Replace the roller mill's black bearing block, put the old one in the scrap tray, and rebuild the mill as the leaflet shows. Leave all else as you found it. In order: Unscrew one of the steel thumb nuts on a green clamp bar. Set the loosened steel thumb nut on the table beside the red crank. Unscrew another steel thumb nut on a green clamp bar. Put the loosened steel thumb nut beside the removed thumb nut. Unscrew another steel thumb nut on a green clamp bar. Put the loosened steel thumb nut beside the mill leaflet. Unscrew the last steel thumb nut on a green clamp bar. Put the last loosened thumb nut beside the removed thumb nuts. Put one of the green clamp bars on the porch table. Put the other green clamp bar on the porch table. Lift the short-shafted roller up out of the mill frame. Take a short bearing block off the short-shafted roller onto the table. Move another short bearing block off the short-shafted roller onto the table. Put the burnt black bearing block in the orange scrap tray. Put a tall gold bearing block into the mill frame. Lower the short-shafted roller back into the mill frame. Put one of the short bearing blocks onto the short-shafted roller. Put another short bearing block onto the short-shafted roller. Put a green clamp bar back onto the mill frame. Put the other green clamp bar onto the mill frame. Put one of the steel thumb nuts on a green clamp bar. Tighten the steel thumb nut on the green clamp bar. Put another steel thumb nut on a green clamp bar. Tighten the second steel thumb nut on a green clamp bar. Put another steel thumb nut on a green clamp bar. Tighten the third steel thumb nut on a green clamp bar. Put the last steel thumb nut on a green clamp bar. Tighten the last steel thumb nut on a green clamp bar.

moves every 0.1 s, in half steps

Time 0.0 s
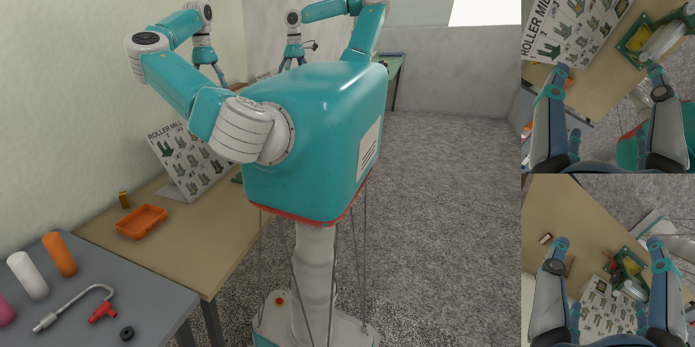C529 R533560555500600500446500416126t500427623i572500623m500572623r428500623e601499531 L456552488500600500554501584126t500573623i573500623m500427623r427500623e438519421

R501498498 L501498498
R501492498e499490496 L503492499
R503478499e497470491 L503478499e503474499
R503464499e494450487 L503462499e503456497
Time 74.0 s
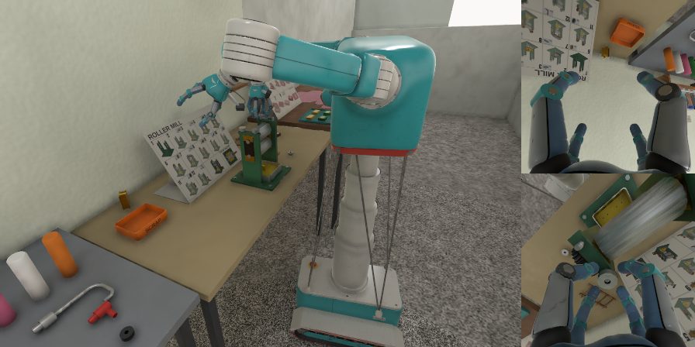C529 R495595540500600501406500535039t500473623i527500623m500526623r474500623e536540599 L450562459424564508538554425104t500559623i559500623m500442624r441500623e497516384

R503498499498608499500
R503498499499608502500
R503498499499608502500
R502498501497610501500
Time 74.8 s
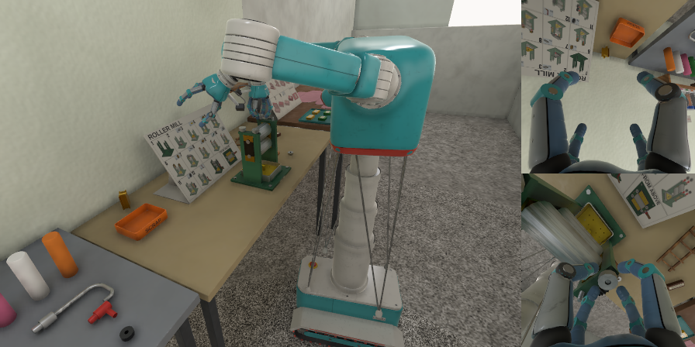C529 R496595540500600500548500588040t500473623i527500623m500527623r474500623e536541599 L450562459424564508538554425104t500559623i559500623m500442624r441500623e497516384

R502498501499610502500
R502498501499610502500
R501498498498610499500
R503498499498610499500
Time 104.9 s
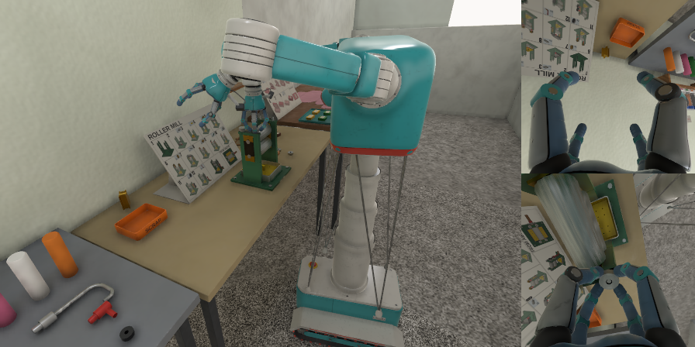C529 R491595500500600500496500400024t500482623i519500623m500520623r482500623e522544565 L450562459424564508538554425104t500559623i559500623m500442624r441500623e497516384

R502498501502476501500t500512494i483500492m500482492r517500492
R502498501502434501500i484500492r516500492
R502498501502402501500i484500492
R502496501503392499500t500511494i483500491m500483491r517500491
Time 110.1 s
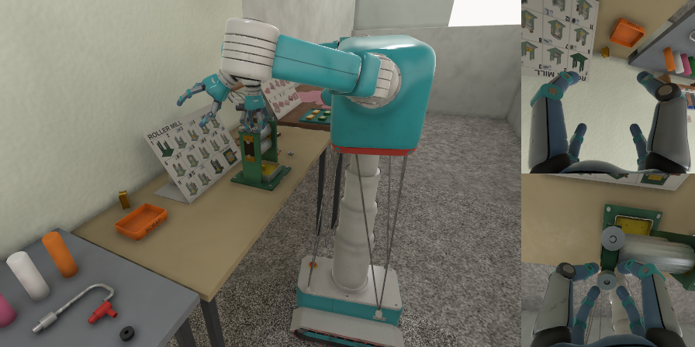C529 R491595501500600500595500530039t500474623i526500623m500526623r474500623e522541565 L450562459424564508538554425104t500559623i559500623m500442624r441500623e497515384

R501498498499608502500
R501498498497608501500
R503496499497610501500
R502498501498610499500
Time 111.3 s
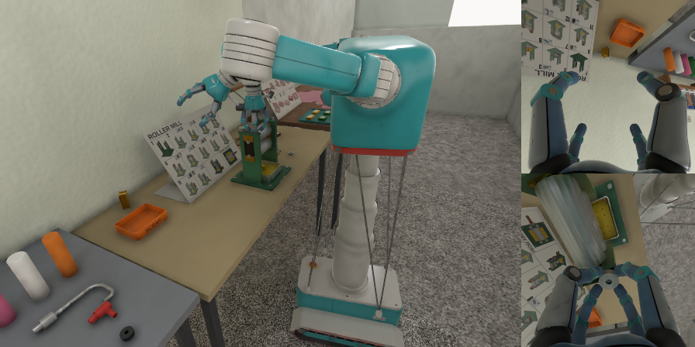C529 R491595500499600500495500400027t500481623i520500623m500521623r479500623e522544565 L450562459424564508538554425104t500559623i559500623m500442624r441500623e497516384

R502498501500500500500t500502499i497500499m500497499r503500499
Rt500506497i491500496m500491496r508500497
Rt500509495i486500493m500486493r512500494
R502498501500478500500t500509496
R502498501500438500500
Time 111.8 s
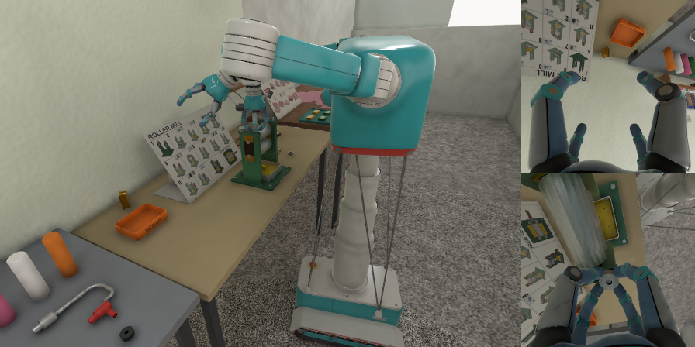C529 R491595500500600500508500400023t500483622i518500622m500519623r482500622e522544565 L450562459424564508538554425104t500559623i559500623m500442624r441500623e497516384

R502496501502408501500
R503496499502398501500
R503498499502398501500i487500494m500486493r511500494
R502496501503398499500i488500494m500487494r511500495
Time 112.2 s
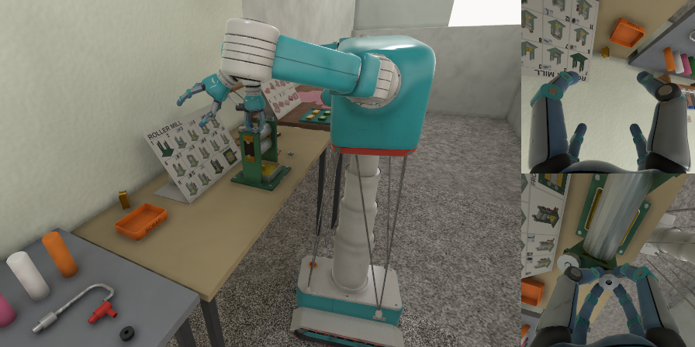C529 R490595500499600500573500432022t500483622i518500622m500519622r482500622e522543565 L450562459424564508538554425104t500559623i559500623m500442624r441500623e497516384

R502496501503396499500
R502498501500398500500t500508496i488500494m500486494r512500495
R504496501500398500500i489500495m500487494r511500495
R504496501502398501500
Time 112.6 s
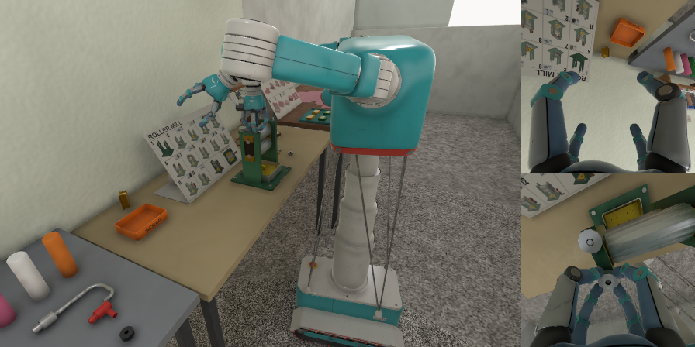C529 R491595500500600500600500501022t500483622i517500622m500519622r482500622e522542565 L450562459424564508538554425104t500559623i559500623m500442624r441500623e497516384

R502496501502398501500t500509495i488500494m500486493r513500493
R502496501502396501500t500511495i486500493m500485493r515500493
R502496501502398501500t500512494i484500492m500483491r517500491
R501496503502398501500
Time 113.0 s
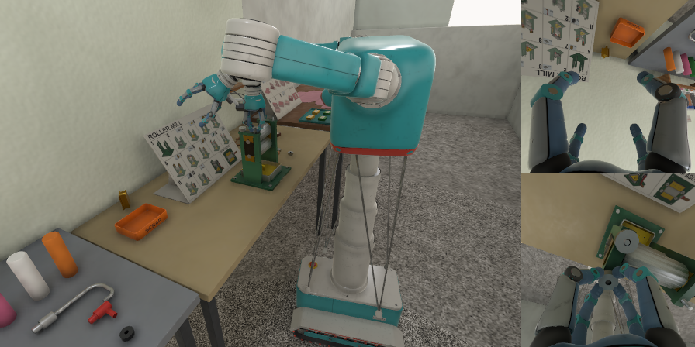C529 R490595500499600500572500570022t500483622i517500622m500518622r482500622e522541565 L450562459424564508538554425104t500559623i559500623m500442624r441500623e497516384

R501498503503396499500
R501500503503398499500
R501498503502398501500
R501498503500398500500
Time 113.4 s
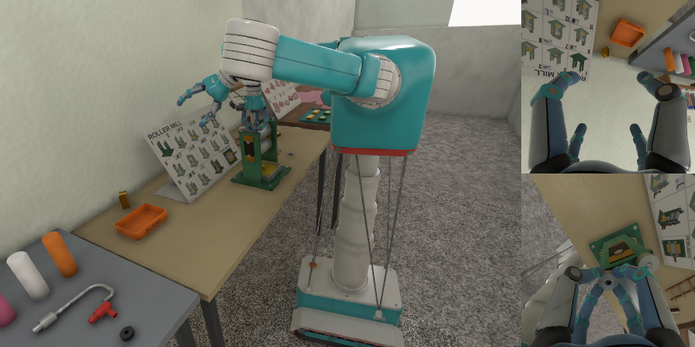C529 R491595500499600500504500600021t500483622i517500622m500518622r482500622e522540565 L450562459424564508538554425104t500559623i559500623m500442624r441500623e497516384

R501492503500420500500
R501482503502460501500
R501474503502490501500
R501472503
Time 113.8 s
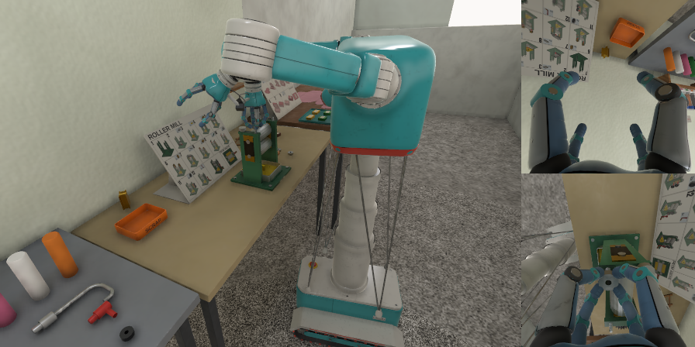C529 R491592500499600500476500597021t500483622i517500622m500518622r482500622e522538565 L450562459424564508538554425104t500559623i559500623m500442624r441500623e497516384

R502478501
Rt500508496i490500495m499489495r511500495
R503496499m499489495
Rm499489495
Rm499488495
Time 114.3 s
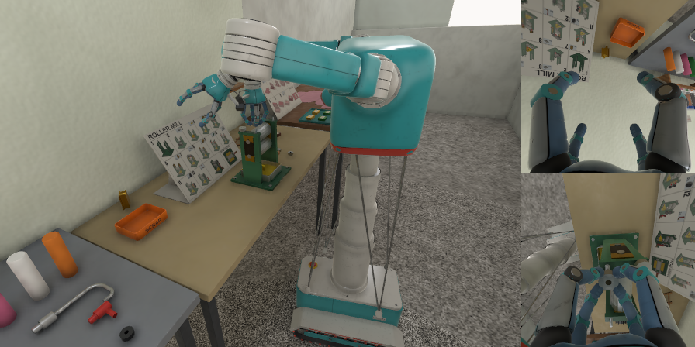C529 R491589500500600500477500597022t500483622i518500622m500519622r482500622e522536565 L450562459424564508538554425104t500559623i559500623m500442624r441500623e497516384

R501492503500504500500m499488495
R501484509500508500500m498488495
R500482527500516500500m498488494
R496488551500526500500m498488494
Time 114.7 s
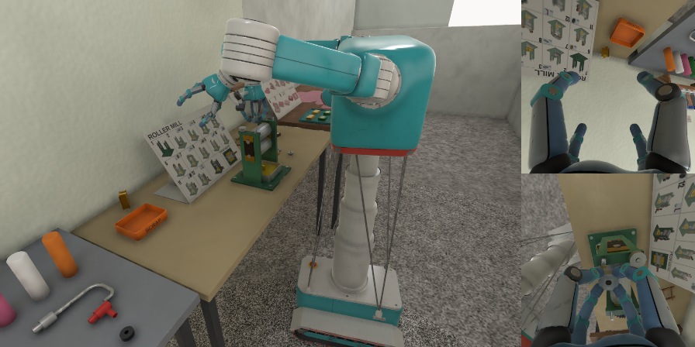C529 R490587505500600500486500599022t500483622i518500622m500519622r482500622e522535568 L450562459424564508538554425104t500559623i559500623m500442624r441500623e497516384

R494494572500534500500m498488494e514510559
R493498582500536500500m498488495e518508567
R493500586500536500500m498488495
R493500586500536500500m498488495
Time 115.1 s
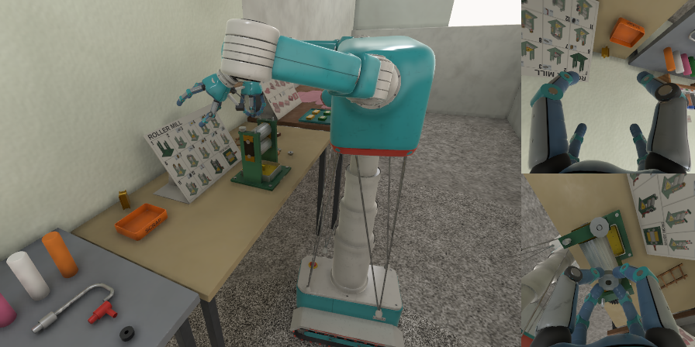C529 R489587522500600500512500599022t500483622i518500622m500519622r482500622e526536581 L450562459424564508538554425104t500559623i559500623m500442624r441500623e497516384

R493500586500536500500m498488495
R493500588500536500500m498488495
R493500588500536500500m498488494
R493500588500536500500m498488494
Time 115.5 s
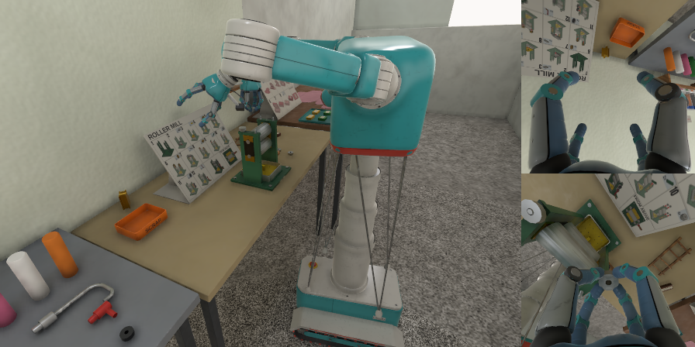C529 R487587542500600500539500592022t500483622i518500622m500519622r482500622e533536595 L450562459424564508538554425104t500559623i559500623m500442624r441500623e497516384

R494502584500534500500m498488494
R493508580500534500500i490500496m498488495
R493516573500536500500m498488495
R494526565500536500500m498488495
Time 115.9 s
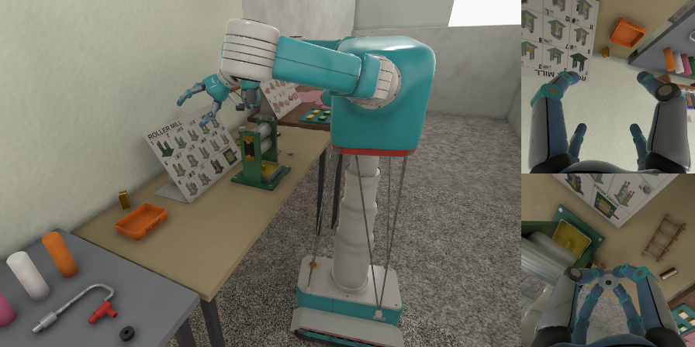C529 R486589557500600500559500581022t500483622i518500622m500519622r482500622e540537604 L450562459424564508538554425104t500559623i559500623m500442624r441500623e497516384

R495538553500536500500m498488494
R496548545499536502500m498488494
R497560535499536502500m498488494
R498570525500536500500m498488495
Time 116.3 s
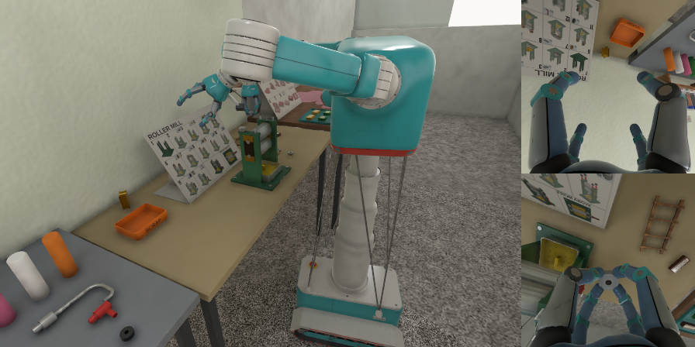C529 R485600567500600500578500562022t500483622i518500622m500519622r482500622e544543608 L450562459424564508538554425104t500559623i559500623m500442624r441500623e497516384

R499578516500536500500m498488495
R498582512499536502500m498488495
R498584512499536502500m498488494
R498584512500536500500m498488494
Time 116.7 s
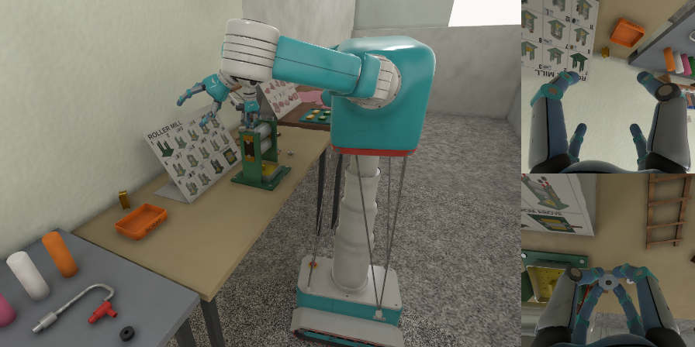C529 R485620571500600500593500536022t500483622i518500622m500519622r482500622e545552608 L450562459424564508538554425104t500559623i559500623m500442624r441500623e497516384

R499582510500536500500m498488494
R499582508499536502500m498488495
R500580506499534502500m498488495
R500580506500532500500m498488495
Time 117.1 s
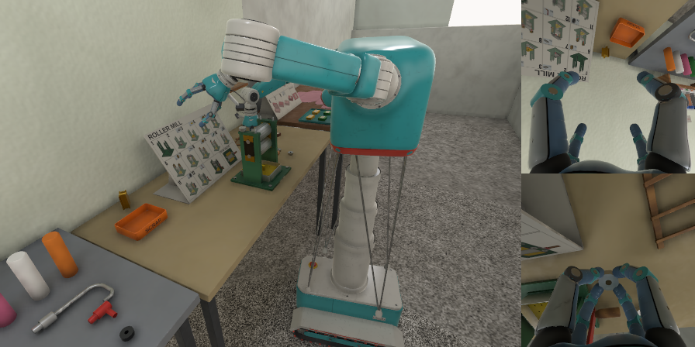C529 R484639573500600500599500510022t500483622i518500622m500519622r482500622e545562606 L450562459424564508538554425104t500559623i559500623m500442624r441500623e497516384

R499572502500528500500i489500495m497487494r512500495
R500558500499520502500i490500495m497488494r511500495
R500540500499512502500m497488495
R502530501m497488495
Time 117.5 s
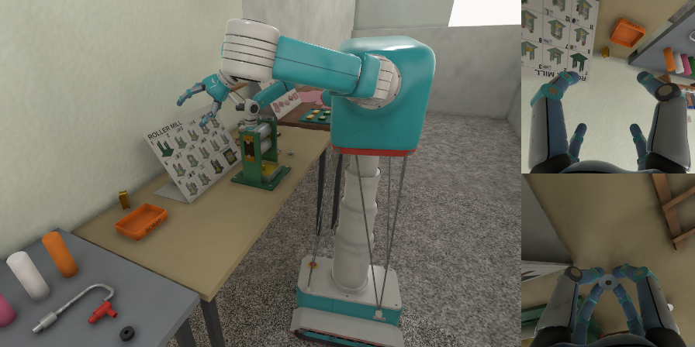C529 R484651573499600500600501497022t500483622i518500622m500519622r482500622e545569602 L450562459424564508538554425104t500559623i559500623m500442624r441500623e497516384

R500518500m497488495
R503506499500500500500m497488495
R502500501i490500496m497488495
Rm497488495
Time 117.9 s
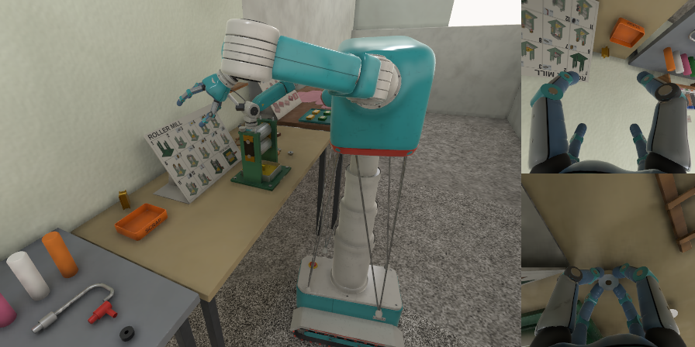C529 R484653574500600500600500497022t500483622i518500622m500519622r482500622e545571601 L450562459424564508538554425104t500559623i559500623m500442624r441500623e497516384

Rm497488495
R501498498m497488495
R501502498m497488495
R501504498m497488495
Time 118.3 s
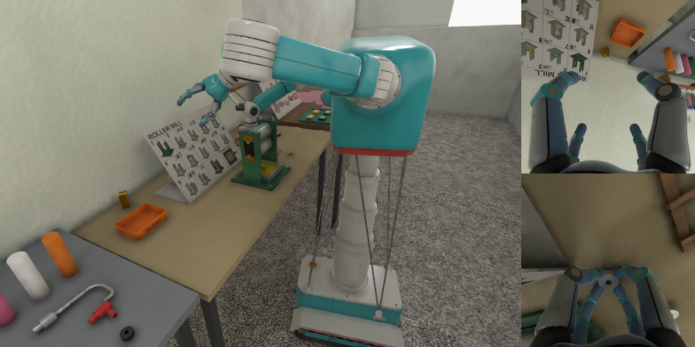C529 R484653573500600500600500497022t500483622i518500622m500519622r482500622e545571601 L450562459424564508538554425104t500559623i559500623m500442624r441500623e497516384

R502506501m497488494
R502506501m497488494
R503506499m497488494
R501506498m497488495r512500495
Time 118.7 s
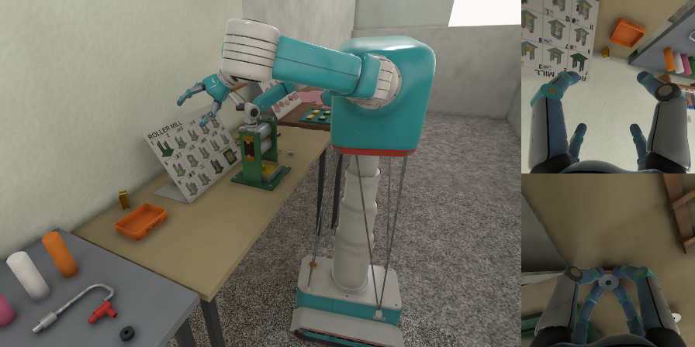C529 R484654573499600500600501497022t500483622i518500622m500519622r482500622e545572600 L450562459424564508538554425104t500559623i559500623m500442624r441500623e497516384

R503498499t499509496i488500495m497486494r513500494
Rm497486494
R500498500m497486494
Rm497486494
Rm497486494
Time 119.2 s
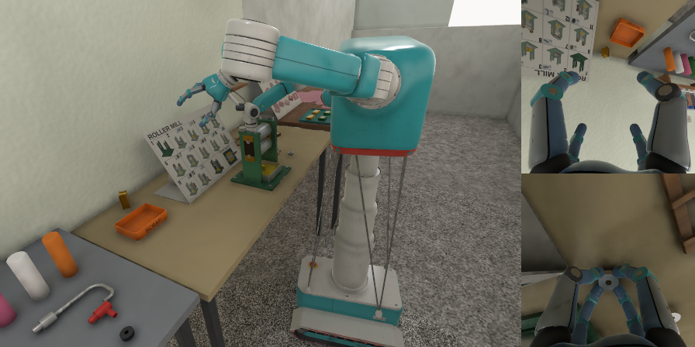C529 R484654573500600500600500497022t500483622i517500622m500519622r482500622e545572600 L450562459424564508538554425104t500559623i559500623m500442624r441500623e497516384

Rm497486493
Rt500505498i494500497m498493497r507500497
Rt500499500i499500500m500499500r501500500
Rt500499500i501500500m500501500r499500500
Rt500497500i503500500m500503500r497500500
Rt500497500i504500500m500504500r496500500
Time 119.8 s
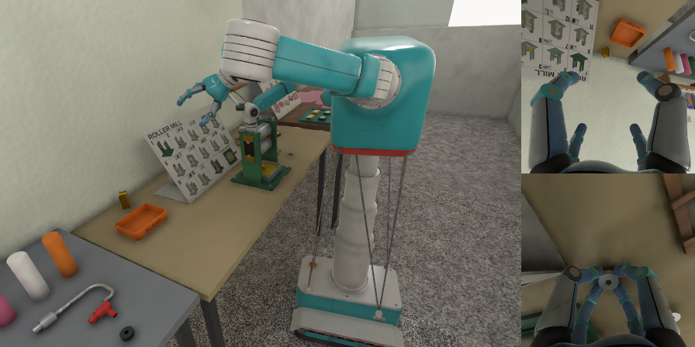C529 R484654573500600500600500497026t500481623i519500623m500521623r480500622e545572600 L450562459424564508538554425104t500559623i559500623m500442624r441500623e497516384

Rt500494500i507500500m500506500r494500500
Rt500494500
hold
Rr498500500
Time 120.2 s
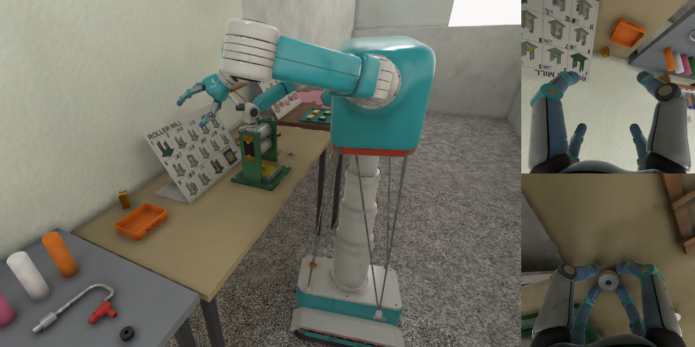C529 R484654573500600500600500497039t500474623i526500623m500526623r474500622e545572600 L450562459424564508538554425104t500559623i559500623m500442624r441500623e497516384

Rr499500501
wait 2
R503480499
R503460499500502500500
R502434501500514500500
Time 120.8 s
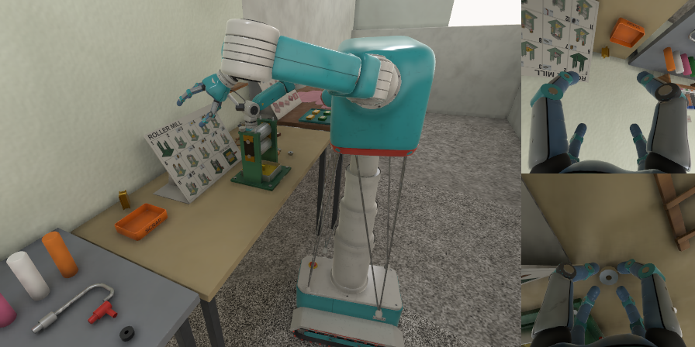C529 R484650573499600500600501497039t500474623i526500623m500526623r474500623e545570602 L450562459424564508538554425104t500559623i559500623m500442624r441500623e497516384

R503418499500528500500t500499500i501500500m500501500r499500500
R503410497500534500500
R502410494498536499500
R502412492498536499500
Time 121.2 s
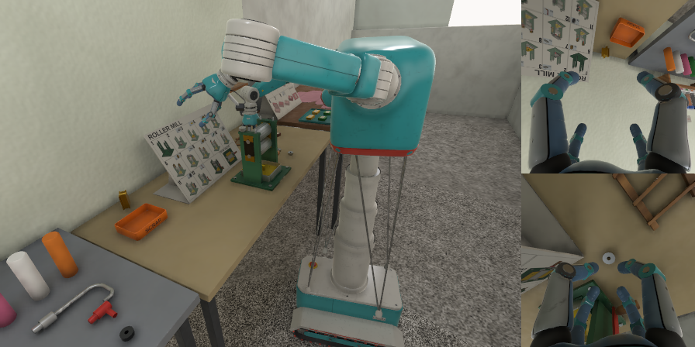C529 R484632573499600500596501474040t500473623i527500623m500527623r473500623e546561606 L450562459424564508538554425104t500559623i559500623m500442624r441500623e497516384

R503412490501536498500
R504412489501536498500
R502410488500536500500
R500410487500536500500
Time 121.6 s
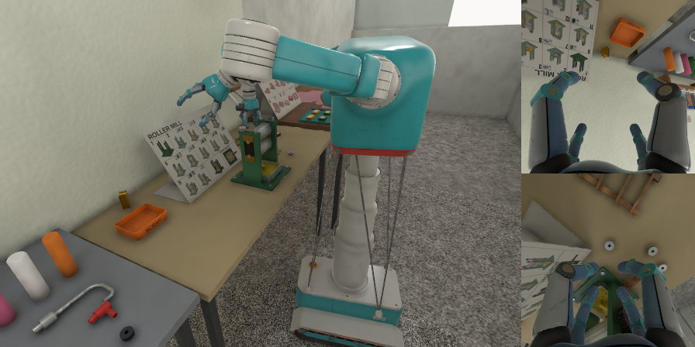C529 R484613570499600500586501449041t500473623i527500623m500527623r473500623e545553608 L450562459424564508538554425104t500559623i559500623m500442624r441500623e497516384

R500412485500536500500
R500420479500536500500
R500428473498536499500
R500440462498536499500
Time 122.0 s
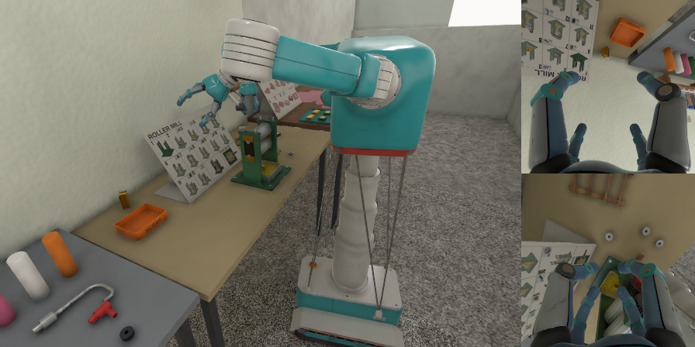C529 R484596566499600500569500428041t500473623i527500623m500527623r473500623e543545607 L450562459424564508538554425104t500559623i559500623m500442624r441500623e497516384

R499450451500536500500
R497464438501536498500
R497476430500536500500
R496484421500538500500
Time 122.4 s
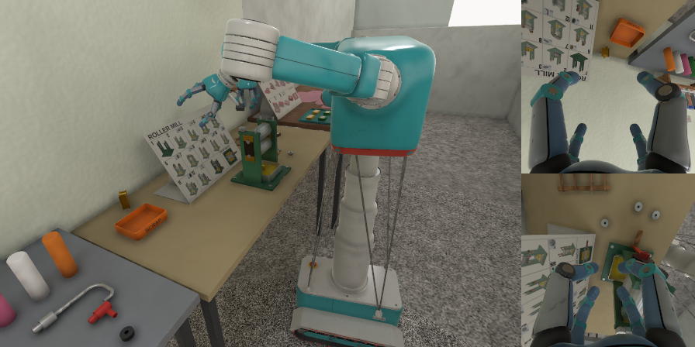C529 R482588553500600500547500412041t500473623i527500623m500527623r473500623e537541600 L450562459424564508538554425104t500559623i559500623m500442624r441500623e497516384

R496490415500536500500
R495496412498536499500
R495496412498536499500
R495496410500536500500
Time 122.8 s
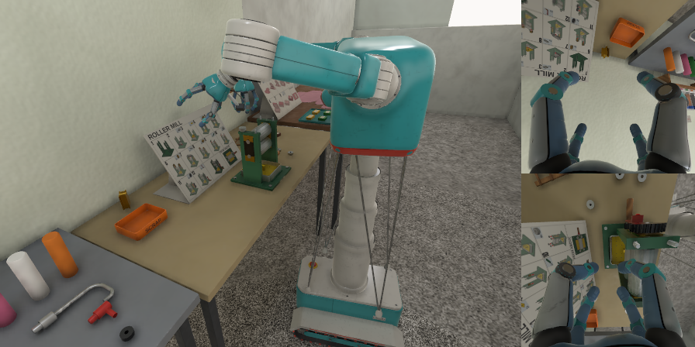C529 R481587535500600500521500402041t500473623i527500623m500527623r473500623e529541587 L450562459424564508538554425104t500559623i559500623m500442624r441500623e497516384

R495494410499536502500
R495494410499536502500
R496496415500536500500
R496500429500532500500
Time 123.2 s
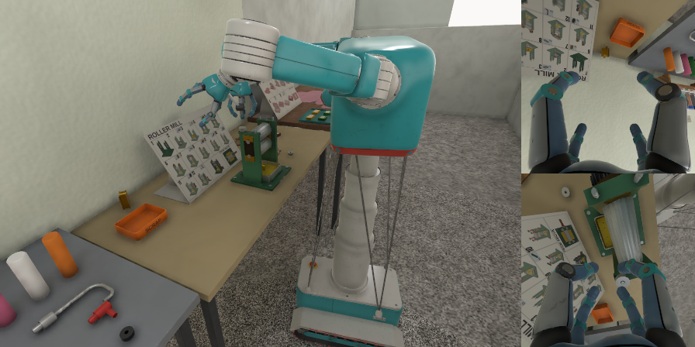C529 R479586518500600500498500400041t500473623i527500623m500527623r473500623e523539572 L450562459424564508538554425104t500559623i559500623m500442624r441500623e497516384

R497506444500526500500
R498512466497514501500
R502516482
R502512494
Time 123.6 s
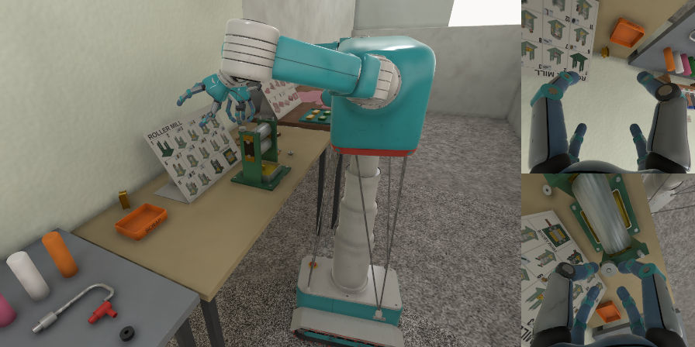C529 R478589507500600499482499402041t500473623i527500623m500527623r473500623e521541564 L450562459424564508538554425104t500559623i559500623m500442624r441500623e497516384

R503504499500500500500
hold
hold
hold
R500506500t500501500i498500500m500498500r503500499
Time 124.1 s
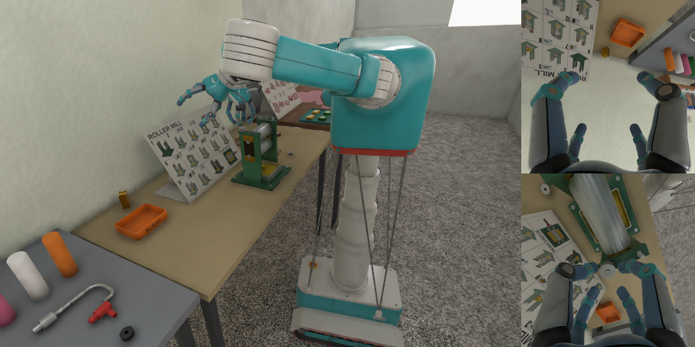C529 R478590507500600499482499402041t500473623i527500623m500527623r473500623e521541564 L450562459424564508538554425104t500559623i559500623m500442624r441500623e497516384

R500514500t500505499i491500498m500492498r510500497
R502522501t500501500i498500500m500498500r503500499
R502522501t500506498i491500497m500491497r509500497
R503518499t500499501i503500501m500502501r496500501
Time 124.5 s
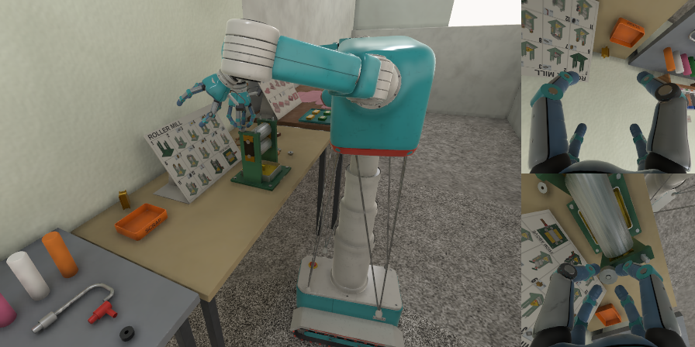C529 R478593507500600499482500402034t500476622i523500622m500523622r478500622e521543564 L450562459424564508538554425104t500559623i559500623m500442624r441500623e497516384

R502514501r496500502
R502508501
hold
hold
Rt500505500i496500500m500496500r505500500
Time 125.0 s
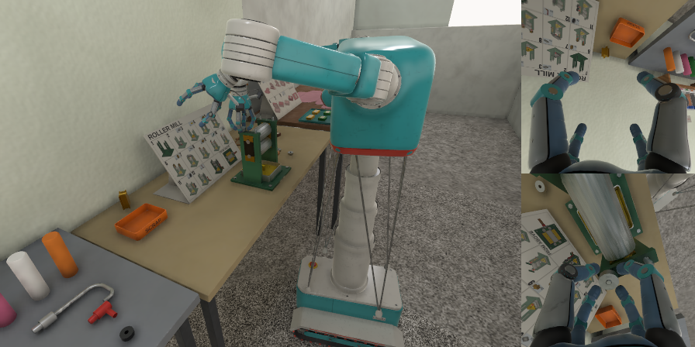C529 R478596507500600499482499402036t500475623i525500623m500525623r475500623e522545565 L450562459424564508538554425104t500559623i559500623m500442624r441500623e497516384

hold
Rt500505500i495500500m500496500r505500500
Rt500505500i495500500m500496500r505500500
Rt500503500i495500500m500496500
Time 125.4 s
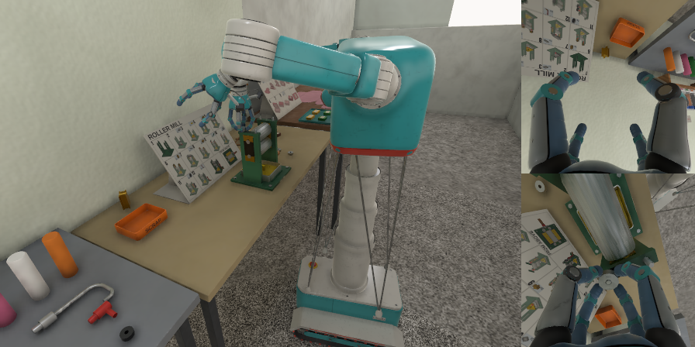C529 R478596507500600499482499402026t500481623i520500623m500520623r480500623e522545565 L450562459424564508538554425104t500559623i559500623m500442624r441500623e497516384

Rt500502499i497500499m500497499r504500498
Rt500506497i491500496m500492497r509500496
Rt500511494i485500492m500486493r515500492
Rt500511494i484500491m500485492r516500491
Rr515500492
Rt500508497i488500495m500489495r511500495
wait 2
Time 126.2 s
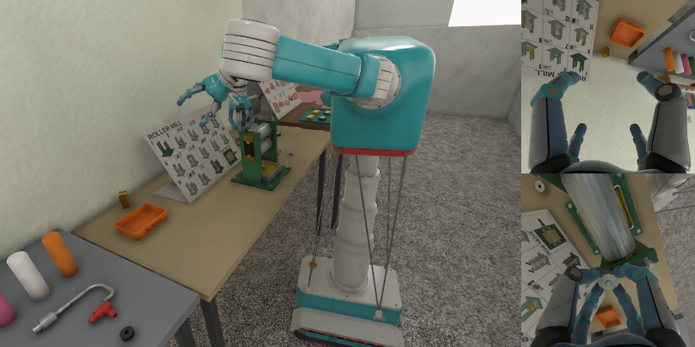C529 R478596507500600499482499402021t500483623i518500622m500518622r483500622e522545565 L450562459424564508538554425104t500559623i559500623m500442624r441500623e497516384

R501496498500456500500t500508496i488500494
R501496498502412501500
R503496499502394501500
R503496499500392500500
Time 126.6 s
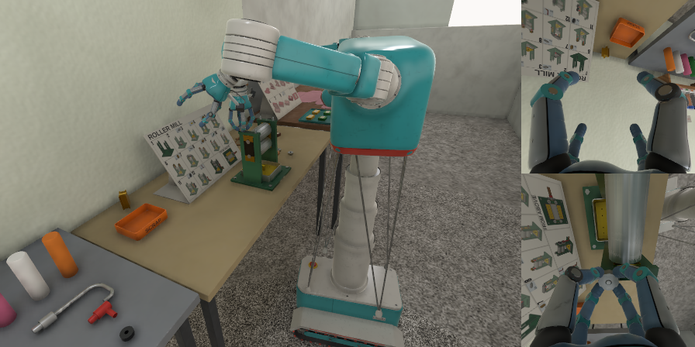C529 R478596507500600500533500405021t500483623i518500622m500518622r483500622e521544564 L450562459424564508538554425104t500559623i559500623m500442624r441500623e497516384

R502496501500390500500
R502496501500390500500
R502498501502392501500
R502498501501392503500
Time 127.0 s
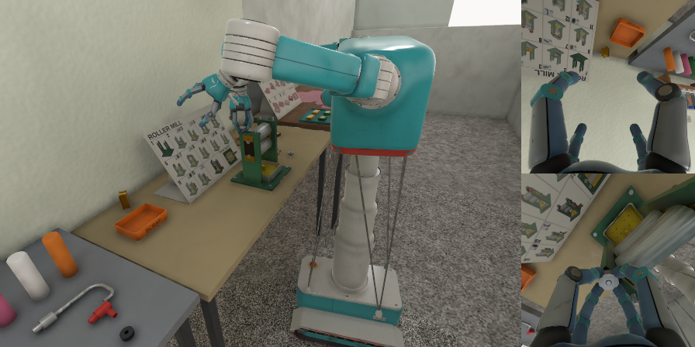C529 R478596507500600500591499459021t500483622i518500622m500518622r483500622e521543564 L450562459424564508538554425104t500559623i559500623m500442624r441500623e497516384

R502496501500392500500
R502496501500392500500
R502498501502392501500t500509495i487499493m500487493r514499493
R502496501501392503500t500508496i488499494m500489494r512499494
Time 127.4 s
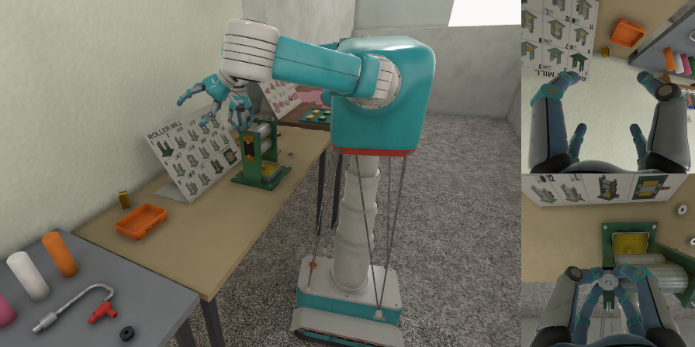C529 R478596507500600500593500537021t500483622i518500622m500518622r483500622e521542564 L450562459424564508538554425104t500559623i559500623m500442624r441500623e497516384

R500496500502392501500t500509496i487499494m500487494r514499494
R500496500500392500500t500508496i489499494m500489495r511499494
R500496500500392500500t500509495i487499493m500487494r514499493
R500498500500392500500t500510495i485499493m500485493r516499492
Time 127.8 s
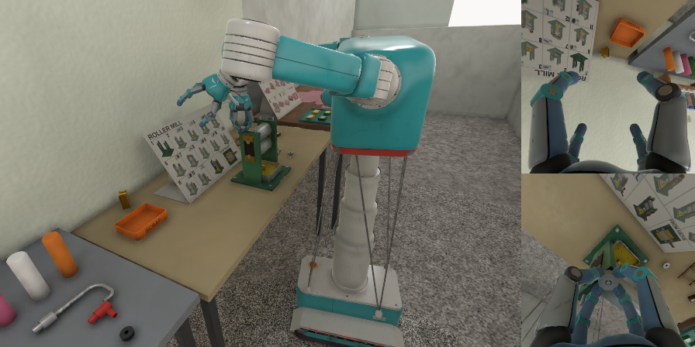C529 R478596507500600499539500592021t500483622i518500622m500518622r483500622e521541564 L450562459424564508538554425104t500559623i559500623m500442624r441500623e497516384

R500496500502390501500t500512494i483499491m500483491r517499491
R500496500501390503500i483499491r517499491
R500496500499390502500i484499491r517499491
R500496500500392500500i484499491r517499491
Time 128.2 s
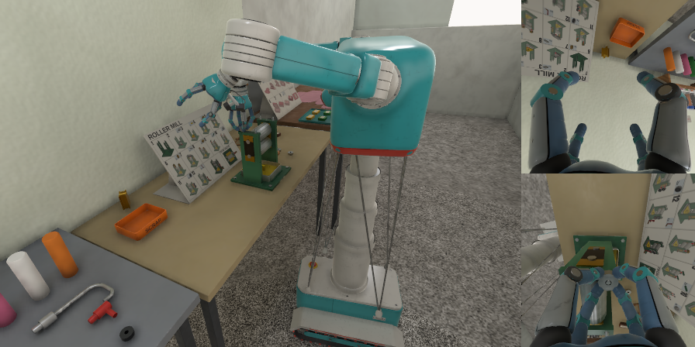C529 R478596507500600499460501592021t500483622i517500622m500517622r483500622e521541565 L450562459424564508538554425104t500559623i559500623m500442624r441500623e497516384

R500496500502394501500
R500496500502390501500
R500496500500390500500
R500496500500392500500
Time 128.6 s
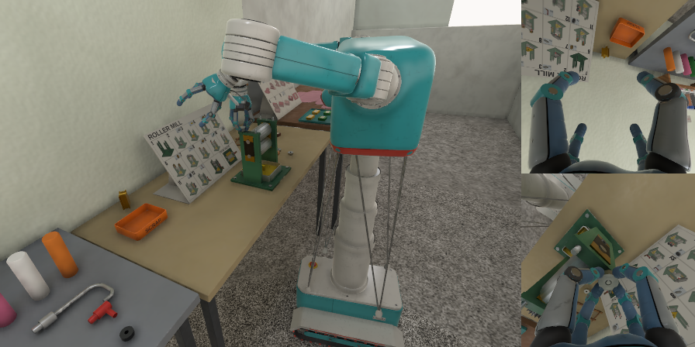C529 R478596507500600500406500535021t500483622i517500622m500517622r483500622e521540565 L450562459424564508538554425104t500559623i559500623m500442624r441500623e497516384

R500496500500394500500
R501496498502392501500
R501496498501390503500
R501496498499398502500t500509496i487499494m500488494r513499494e501506503
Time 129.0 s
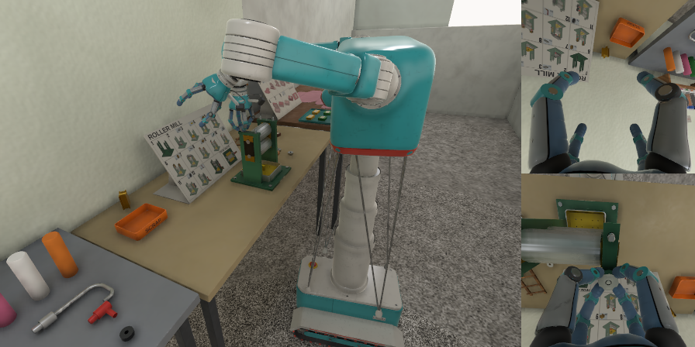C529 R478596507500600500410500457021t500483622i518500622m500517622r483500622e521540564 L450562459424564508538554425104t500559623i559500623m500442624r441500623e497516384

R501496498500436500500t500503498i496500498m500496498r504500498
R501498498500476500500t500499500i501500500m500501500r499500500
Rt500498500i502500500m500502500r498500500
R503498499500508500500t500497500i503500500m500503500r497500500
